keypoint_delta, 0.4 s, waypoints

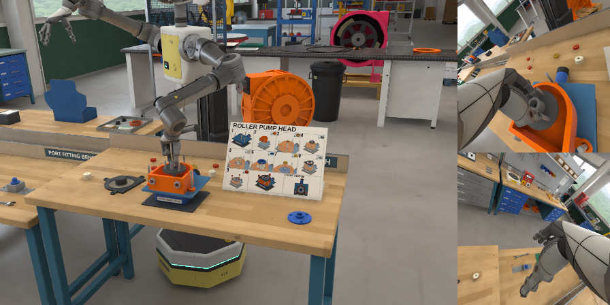R -739 172 1859, 0 100 0, -84 0 -54, 104, tips 9 -10 133, 25 112 135, 7 113 135, -11 113 131. L -233 623 1541, 1 100 -2, 40 -3 -92, 23, tips 15 -30 134, 25 -69 135, 6 -69 135, -11 -46 60. Base. Camera 1638, -1 35 93, 100 2 0

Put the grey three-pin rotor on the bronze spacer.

R500500500501500500501500499 L500529500495501513506500487t501467487i498518494m500516493r500501500 B500500500
